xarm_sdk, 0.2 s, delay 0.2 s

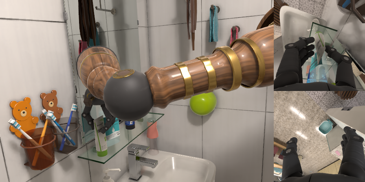R 425 -601 288, 0 0 -100, 0 100 0, 126, tips 0 -75 145, 23 74 147, 0 74 147, -23 74 147. L 465 620 111, 6 2 -100, 52 85 5, 26, tips 0 23 144, 23 -22 146, 0 -21 146, -23 -22 146. Camera -292 684 390, 94 -26 -21, -28 -96 -7
right.set_servo_cartesian([425.1, -600.8, 287.7, -180.0, 0.0, -180.0])
right.set_gripper_position(850)
right.move_thumb(0.0, -75.3, 145.1)
right.move_index(23.0, 73.6, 146.7)
right.move_middle(0.0, 73.6, 146.7)
right.move_ring(-23.0, 73.6, 146.7)
left.set_servo_cartesian([465.1, 619.9, 111.5, 177.1, 2.1, 148.4])
left.set_gripper_position(178)
left.move_thumb(0.0, 22.8, 143.9)
left.move_index(23.0, -21.9, 146.0)
left.move_middle(0.0, -21.3, 146.2)
left.move_ring(-23.0, -21.9, 146.0)

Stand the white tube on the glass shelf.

right.set_servo_cartesian([424.9, -601.6, 287.5, -180.0, 0.0, -180.0])
left.set_servo_cartesian([465.2, 619.7, 107.8, 177.1, 2.0, 148.4])
left.set_gripper_position(193)
left.move_thumb(0.0, 23.8, 144.4)
left.move_index(23.0, -22.9, 146.0)
left.move_middle(0.0, -22.3, 146.2)
left.move_ring(-23.0, -22.9, 146.0)
